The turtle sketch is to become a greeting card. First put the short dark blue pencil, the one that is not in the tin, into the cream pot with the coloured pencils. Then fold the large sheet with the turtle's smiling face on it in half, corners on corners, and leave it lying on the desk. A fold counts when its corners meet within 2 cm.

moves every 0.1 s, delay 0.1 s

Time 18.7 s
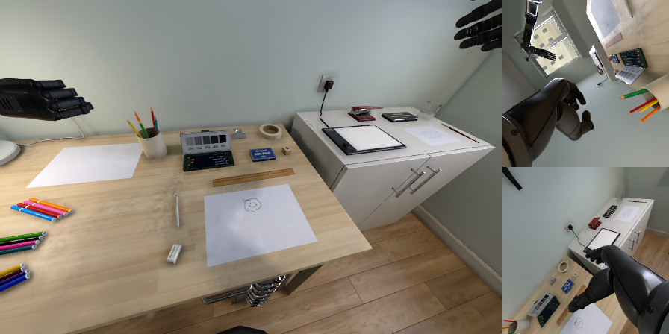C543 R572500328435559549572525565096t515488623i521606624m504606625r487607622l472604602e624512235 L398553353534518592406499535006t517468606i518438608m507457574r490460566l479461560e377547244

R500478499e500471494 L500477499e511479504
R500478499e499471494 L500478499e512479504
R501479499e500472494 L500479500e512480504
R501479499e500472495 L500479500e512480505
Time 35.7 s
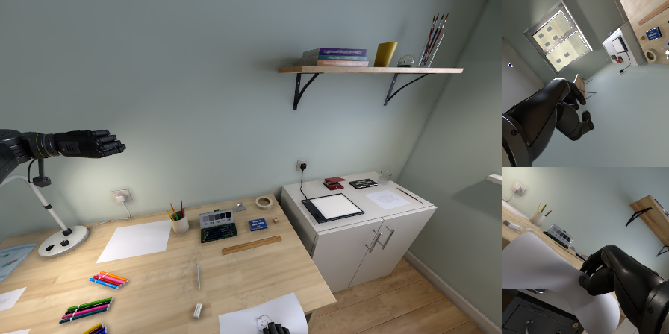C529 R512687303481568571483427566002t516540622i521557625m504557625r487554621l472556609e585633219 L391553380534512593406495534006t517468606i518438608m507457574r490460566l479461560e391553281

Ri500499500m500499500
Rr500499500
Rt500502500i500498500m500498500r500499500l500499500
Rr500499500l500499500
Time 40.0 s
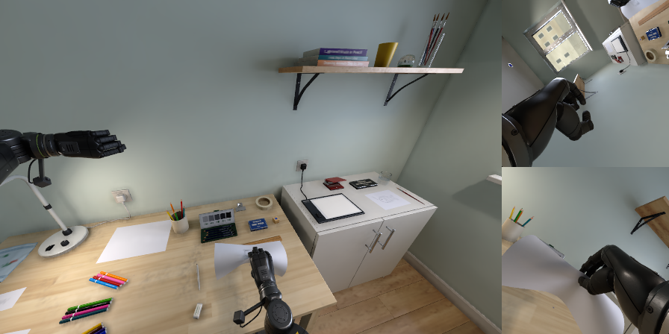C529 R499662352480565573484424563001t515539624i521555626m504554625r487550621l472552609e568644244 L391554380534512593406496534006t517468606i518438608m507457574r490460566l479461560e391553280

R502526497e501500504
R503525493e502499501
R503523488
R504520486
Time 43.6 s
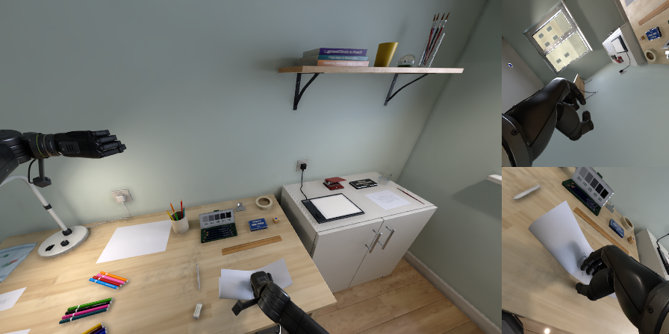C529 R504690333499600502475498597027t515525625i521567625m504567625r487568621l472569609e573642260 L391554380534512593406496534006t517468606i518438608m507457574r490460566l479461560e391553280

R500501501492500498500t500502500
R501501499496500499500
Ri500500501
hold
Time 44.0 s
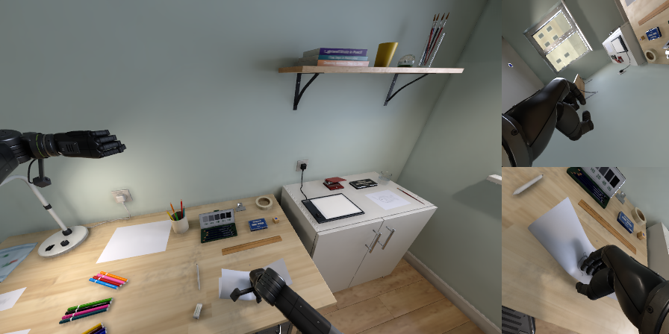C529 R504690333504599487475514596026t515526625i521567625m504567625r487568621l472569609e570641266 L391554380534512593406496534006t517468606i518438608m507457574r490460566l479461560e391553280

hold
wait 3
Ri500501500
hold
R502498497
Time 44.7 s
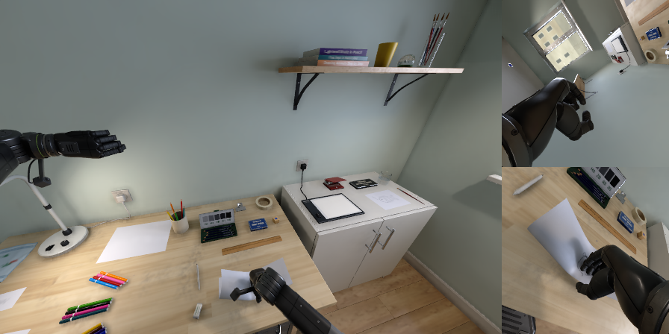C529 R504690334504599487475514596025t515527625i521566625m504567625r487568621l472569609e570641266 L391554380534512593406496534006t517468606i518438608m507457574r490460566l479461560e391553280

R503490493
R504482489
R505478484
R506479480
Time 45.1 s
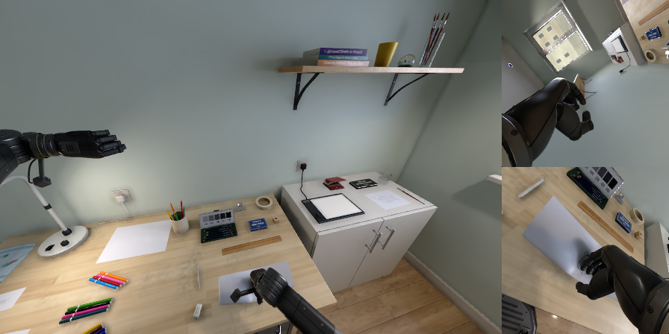C529 R505685330504599487475514596026t515527625i521567625m504567625r487568621l472569609e571641264 L391554379534512593406496534006t517468606i518438608m507457574r490460566l479461560e391553280

R506481477
R506480479
R505477482e509498496
R504476487
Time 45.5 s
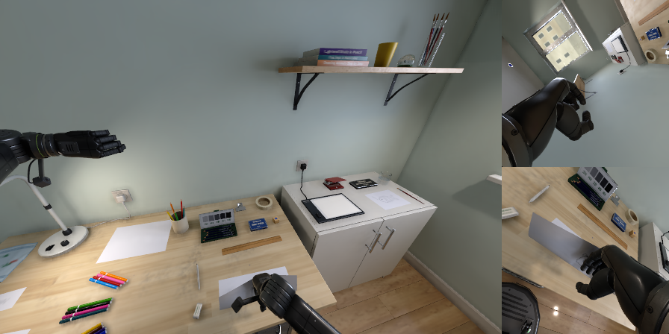C529 R507678323504599487475513596026t515527625i521567625m504567625r487568621l472569609e575641260 L391554379534512593406496534006t517468606i518438608m507457574r490460566l479461560e391553280

R503477491
R502482494
hold
R501497499
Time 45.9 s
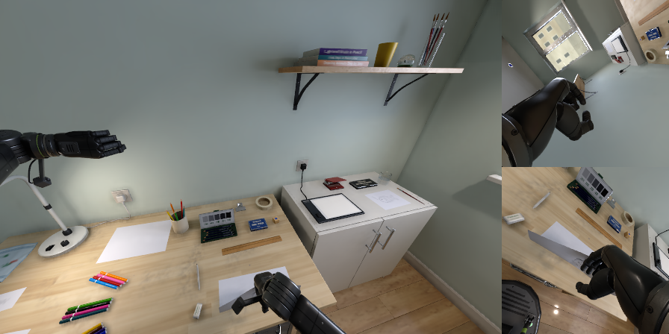C529 R508669319504599487475514596026t515527625i521567625m504567625r487568621l472569609e576641260 L391554380534512593406496534006t517468606i518438608m507457574r490460566l479461560e391553280

hold
hold
R511499505500501500500
R521499512500503500500
R522500520500503500500
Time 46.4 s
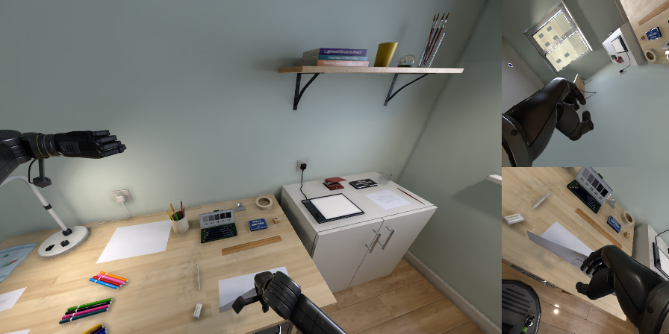C529 R509669319504599487476514596026t515527625i521567625m504567625r487568621l472569609e577641261 L391554380534512593406496534006t517468606i518438608m507457574r490460566l479461560e391553280

R515502526500503500500
R505506530
R498512529
R496519522
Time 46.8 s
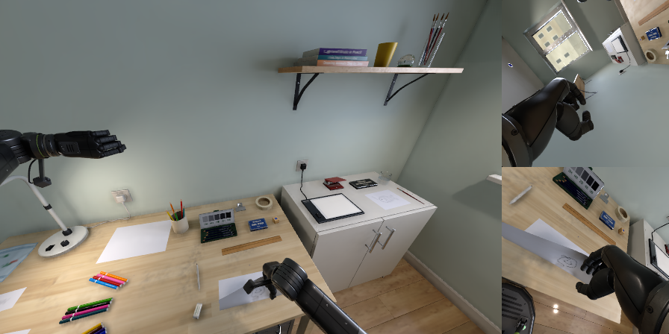C529 R515670330503599486480514597026t515527625i521567625m504567625r487568621l472569609e578639265 L391554380534512593406495534006t517468606i518438608m507457574r490460566l479461560e391553280

R498524510
R502527494
R505527482
R505523480
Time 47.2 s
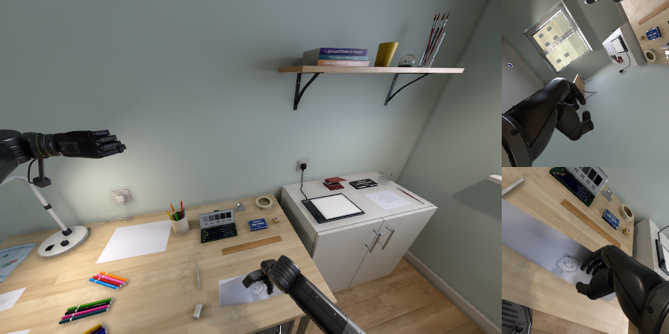C529 R514678335503599486480515597026t515527625i521567625m504567625r487568621l472569609e577640265 L391554379534512593406496534006t517468606i518438608m507457574r490460566l479461560e391553280

R504519485
R502516493
R501513498
R500507500
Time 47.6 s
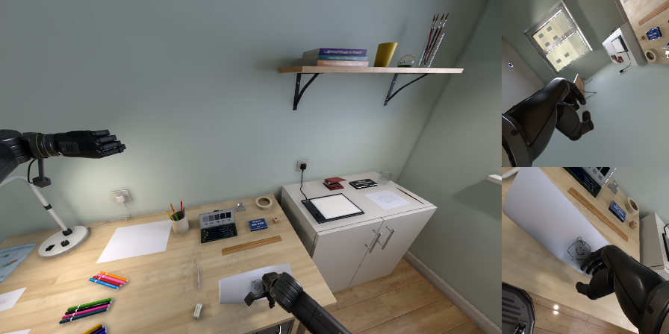C529 R516688329503599486480514597026t515527625i521567625m504567625r487568621l472569609e579640259 L391554380534512593406495534006t517468606i518438608m507457574r490460566l479461560e391553280

R500501498
R502494493
R503485487
R505478482
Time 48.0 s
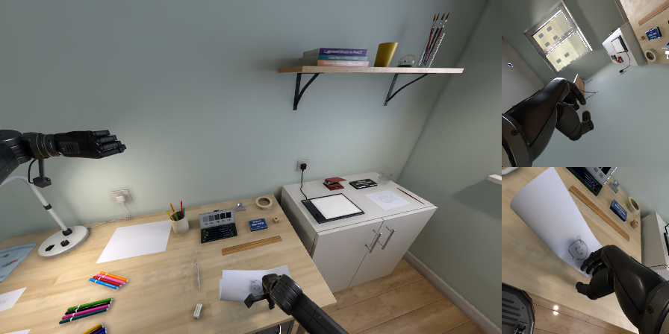C529 R516689328503599486480514597025t515527625i521567625m504567625r487568621l472569609e579640258 L391554380534512593406496534006t517468606i518438608m507457574r490460566l479461560e391553280

R505474479e512497493
R504470483
R502467490
R501469494
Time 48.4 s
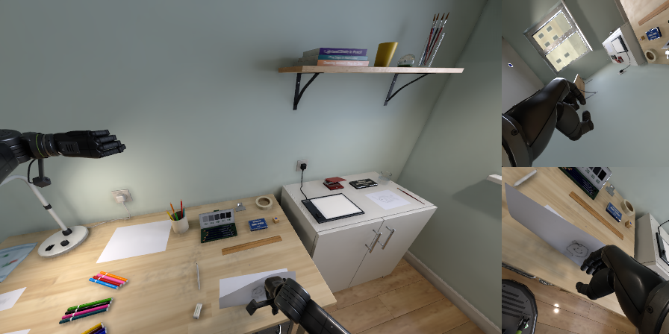C529 R517681322503599487480514597026t515527625i521567625m504567625r487568621l472569609e583639256 L391553380534512593406496534006t517468606i518438608m507457574r490460566l479461560e391553280

R501473495
R501484497
R501494499
hold
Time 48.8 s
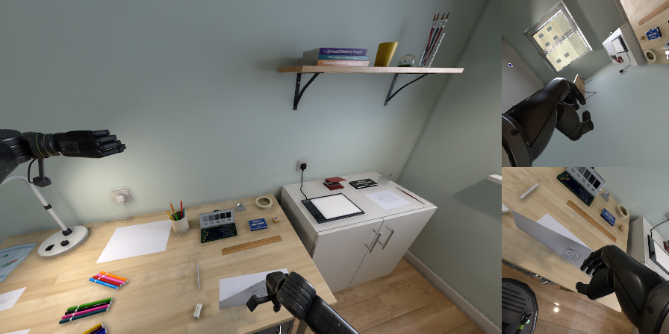C529 R518669319503599487480514597026t515527625i521567625m504567625r487568621l472569609e583639257 L391553380534512593406496534006t517468606i518438608m507457574r490460566l479461560e391553280

hold
hold
hold
hold
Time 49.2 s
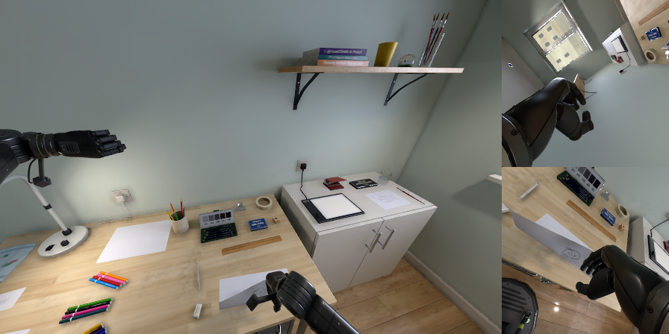C529 R518669319503599486480514597026t515527625i521567625m504567625r487568621l472569609e583639257 L391553380534512593406496534006t517468606i518438608m507457574r490460566l479461560e391553280

hold
R488499499500501500500
R475499500500502500500
R466499500500502500500
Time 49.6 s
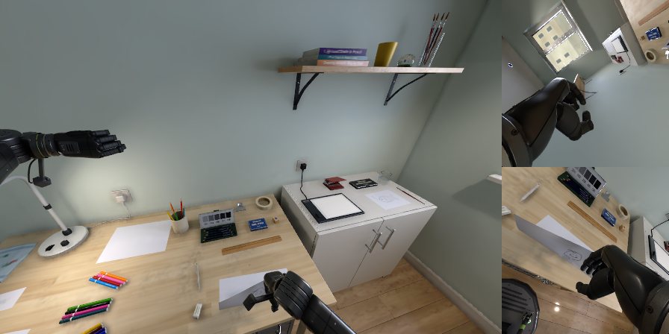C529 R516669319503599486480514597026t515527625i521567625m504567625r487568621l472569609e581639258 L391553380534512593406495534006t517468606i518438608m507457574r490460566l479461560e391553280

R463499501500502500500
R467499506500502500500
R474500514501502500500
R484505523
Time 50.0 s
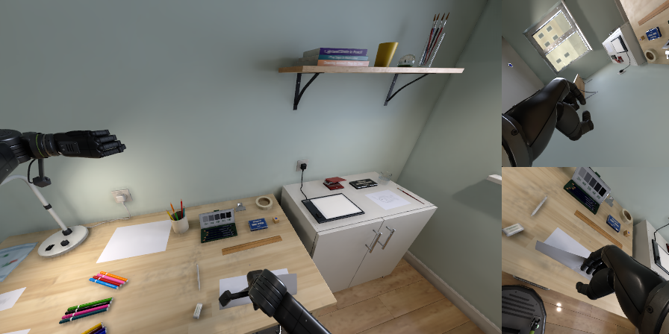C529 R500669321503599486483514598026t515527625i521567625m504567625r487568621l472569609e567643262 L391554380533512593406496534006t517468606i518438608m507457574r490460566l479461560e392553280

R492511528
R497519523500500501500
R499524513
R502527496e506501493 L502498498
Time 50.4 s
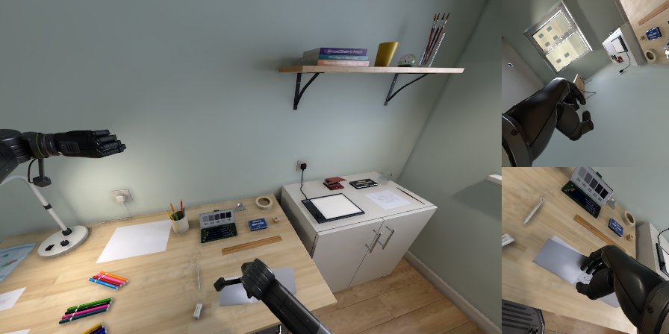C529 R496675331503599486484514598026t515527625i521567625m504567625r487568621l472569609e561642267 L391554380534512593406496534006t517468606i518438608m507457574r490460566l479461560e391553280

R504527483e510502484
R504525480e510502482
R503520485
R502517492
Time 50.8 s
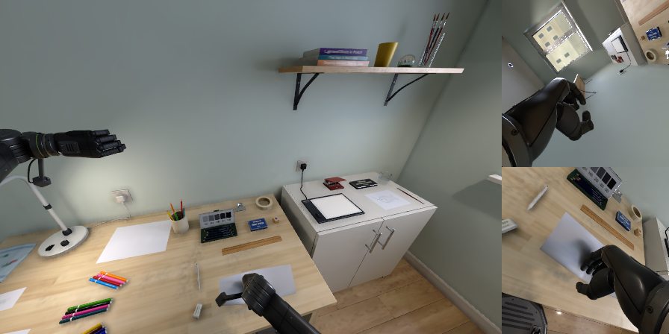C529 R497686326502599486484514598026t515527625i521567625m504567625r487568621l472569609e564643263 L391553379534512593406495534006t517468606i518438608m507457574r490460566l479461560e391553280

R502513498
R501508500
R501501499
R502494493
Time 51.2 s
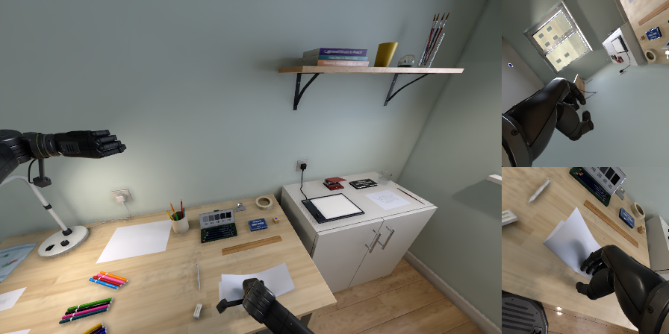C529 R497690325502599487484513598025t515527625i521565625m504567625r487568621l472569609e565644261 L391554380534512593406496534006t517468606i518438608m507457574r490460566l479461560e391553280

R503485487
R504478483
R504475482
R503474489
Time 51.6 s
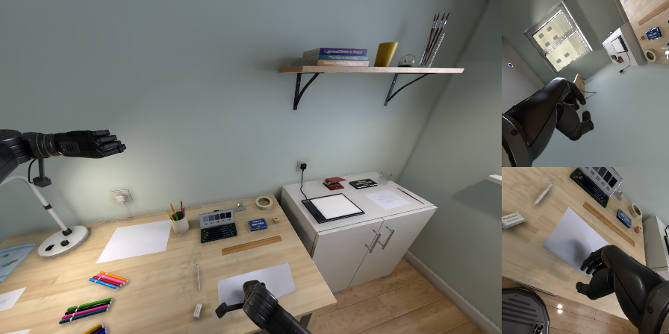C529 R498684320502599487484514598026t515527625i521567625m504567625r487568621l472569609e566644258 L391554380534512593406496534006t517468606i518438608m507457574r490460566l479461560e391553280

R501476497
R500484502
hold
hold
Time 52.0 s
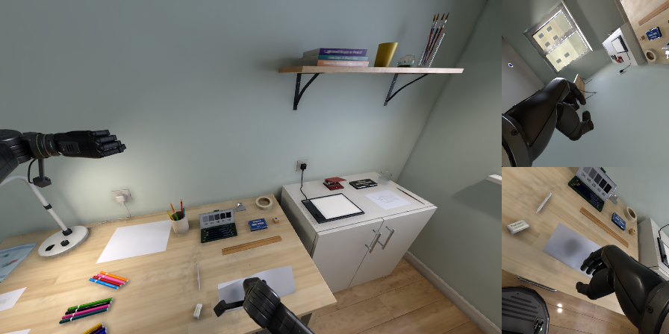C529 R498676318502599486484514598026t515527625i521567625m504567625r487568621l472569609e566644258 L391554380534512593406496534006t517468606i518438608m507457574r490460566l479461560e391553280

hold
hold
hold
hold
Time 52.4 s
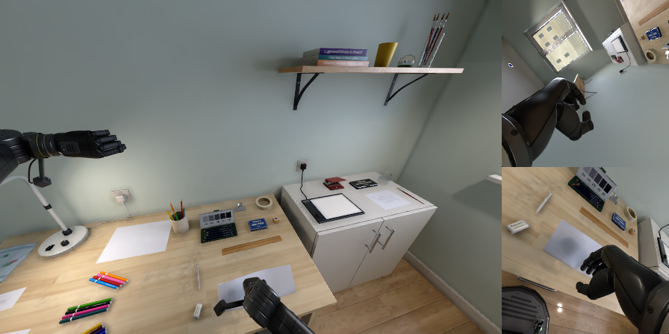C529 R498676318502599486484514598026t515527625i521567625m504567625r487568621l472569609e565644258 L391554380534512593406496534006t517468606i518438608m507457574r490460566l479461560e391553280

hold
hold
R500499499
R490501500500499500500e493500506
R477503501500498500500e488499516
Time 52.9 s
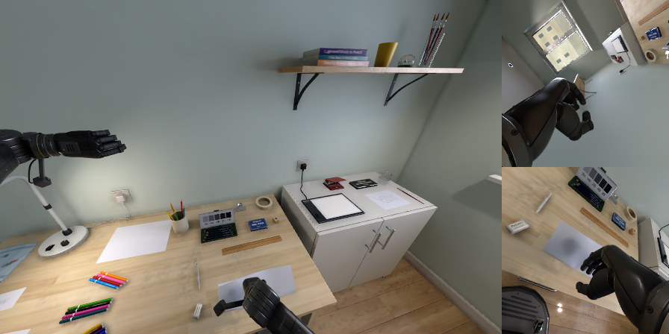C529 R498676318502599486484514598026t515527625i521567625m504567625r487568621l472569609e565644258 L391554380534512593406496534006t517468606i518438608m507457574r490460566l479461560e391553280

R465504502500496500500e486496530
R460507501500495500500e482495531
R469516499e484498516
R480523496500498501500
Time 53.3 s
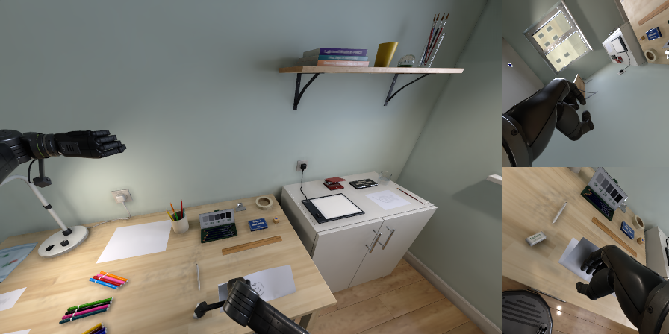C529 R485678319504599486479514597026t515527625i521567625m504567625r487568621l472569609e559643268 L391554380533512593406496534006t517468606i518438608m507457574r490460566l479461560e391553280

R492522495
R499517497
R501514499
R501512500
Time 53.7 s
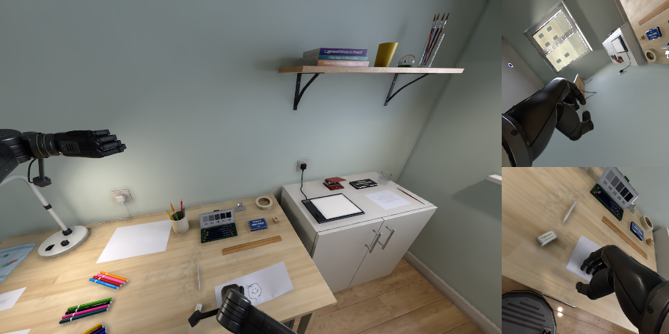C529 R480688318503599486478514596026t515527625i521567625m504567625r487568621l472569609e556643268 L391553380534512593406495534006t517468606i518438608m507457574r490460566l479461560e391553280

hold
R502500498
R505491496
R509480496
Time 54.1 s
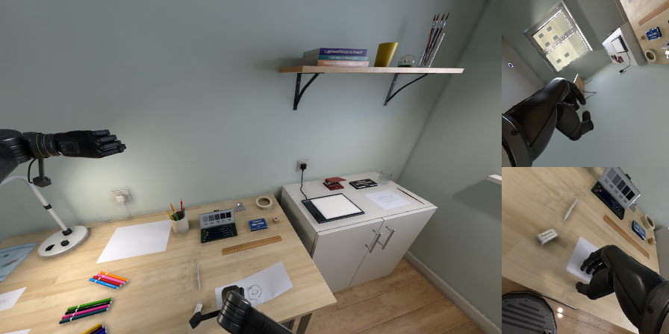C529 R480690318503599487478514596025t515527625i521567625m504567625r487568621l472569609e556643267 L391554380534512593406496534006t517468606i518438608m507457574r490460566l479461560e391553280

R521472501
R534473506e524498499
R543482510
R546492511
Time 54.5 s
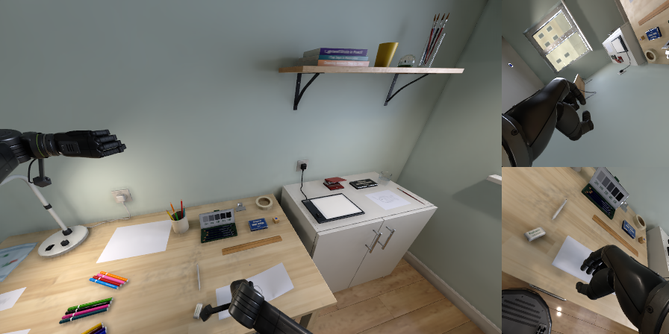C529 R490680319503599487478513597026t515527625i521567625m504567625r487568621l472569609e563642267 L391553380534512593406496534006t517468606i518438608m507457574r490460566l479461560e391553280

R548497513
R549499514
R548500513
R549500513
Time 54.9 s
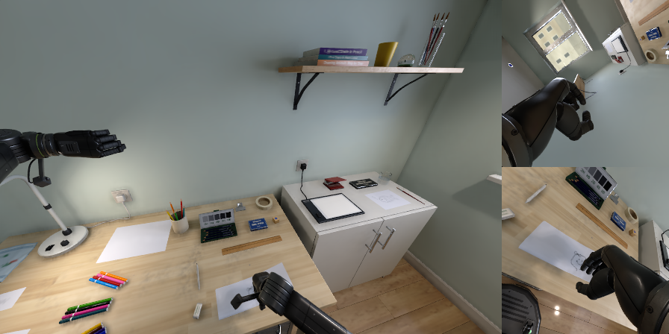C529 R509679325503599487477514596026t515527625i521567625m504567625r487568621l472569609e578639266 L391553379534512593406496534006t517468606i518438608m507457574r490460566l479461560e391553280

R549500513
R547501513
R540508509e530482497
R530516504
